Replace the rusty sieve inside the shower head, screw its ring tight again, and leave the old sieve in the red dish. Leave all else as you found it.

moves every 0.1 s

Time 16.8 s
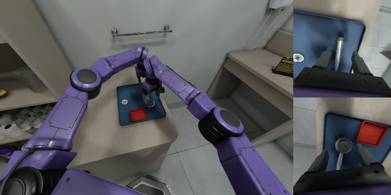C547 R505621359500600499418500442080e552576291 L495624396509600502597490521057e445562324 E516548

R499501503501499500500
hold
hold
R501500500
L500500500
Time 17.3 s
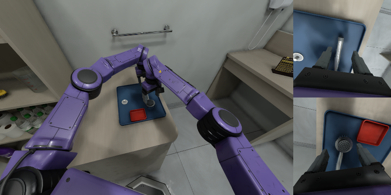C547 R504622360500600500419500442080e551576291 L495624396509600502597491522057e446562324 E516548

hold
hold
R499503500 L499506499500500500494
R498506499 L498512499500500500483
R497509499 L497521498
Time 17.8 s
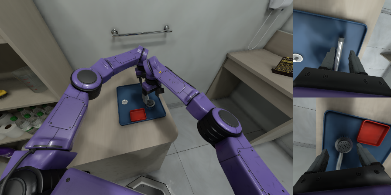C547 R504623359500600500419500442080e551577291 L494626396509600502597491522040e445563324 E516548

R496511499 L497527498501499500500
R497512499 L499528499
R498513499 L500526500
R498513499 L501521500
R499514499 L502517500
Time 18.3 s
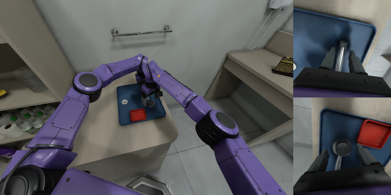C547 R503628359500600500419500442080e551579291 L494637395509600503597491523040e444567324 E516548

R499516499 L501511500
R499517499501500500491 L500505500500500500476
R500515500 L500502500
R500510500
R500505500
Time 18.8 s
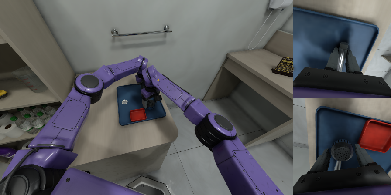C547 R503634359500600500419501442071e551583290 L494639395509600503597491523024e444569325 E516548

hold
hold
R500500500500500500479
hold
hold
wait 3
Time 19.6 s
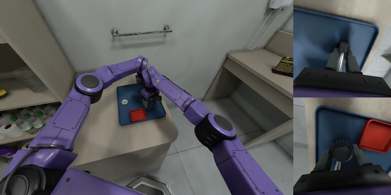C547 R503634359500600501419501442059e551583290 L494639395509600503597491523024e444569325 E516548

R500500500500486500500
R500500500500471500500
R500500500500452500500
R500499500500439500500
R500499500500431500500
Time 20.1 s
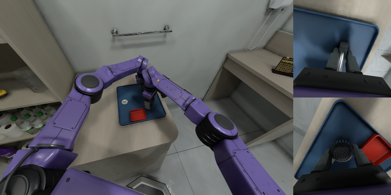C547 R503634359500600501460501408059e551582290 L494639395509600502597491523024e445569325 E516548

R500499500500428500500
R500500500500427500500
R500500500500427500500
R500500500500427500500
R500500500500427500500
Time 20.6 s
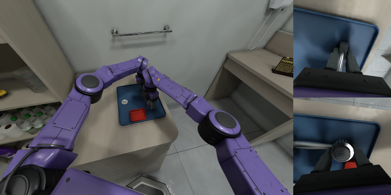C547 R503634359500600500558500419059e552579291 L494639396509600503597491523024e445569325 E516548

R500500500500427500500
R500500500500427500500
R500500500500427500500
R500500500500427500500e499498500
R500500501500426500500
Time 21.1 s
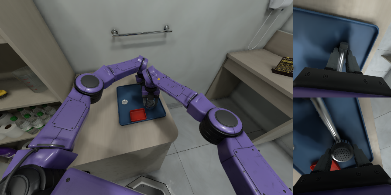C547 R503634359500600500600500499059e552577291 L494639396509600503597491523024e444569325 E516548

R500500501500426500500
R500500501500426500500
R500500500501427500500
R500500500501427500500
R500500500500427500500
